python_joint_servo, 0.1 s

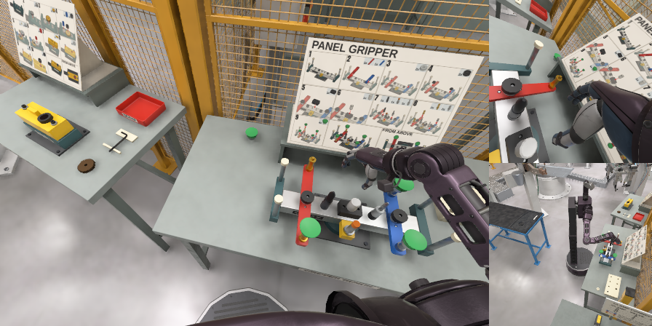R joints -16 55 16 116 59 -63 -2, 399 -354 174, 1 0 -100, 97 24 1, 63, tips 13 2 104, 20 77 105, 6 77 106, -8 33 56, -18 33 50. Torso joints 807. Base. Head -8 55. Camera 121 -15 689, 57 -8 -82, -14 -99 0
arm.servo_j([-0.283, 0.962, 0.274, 2.018, 1.028, -1.107, -0.028])
arm.gripper.move(0.063)
arm.move_thumb(0.013, 0.002, 0.104)
arm.move_index(0.020, 0.077, 0.105)
arm.move_middle(0.006, 0.077, 0.106)
arm.move_ring(-0.008, 0.033, 0.056)
arm.move_little(-0.018, 0.033, 0.050)
torso.move(0.807)
base.move(0.000, 0.000, 0.000)
head.move(-0.141, 0.959)

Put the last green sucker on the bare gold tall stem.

arm.servo_j([-0.264, 0.963, 0.253, 2.023, 1.013, -1.116, -0.011])
arm.move_index(0.020, 0.076, 0.105)
arm.move_middle(0.006, 0.076, 0.106)
arm.move_ring(-0.008, 0.034, 0.056)
base.move(0.013, 0.017, 0.000)
head.move(-0.139, 0.959)
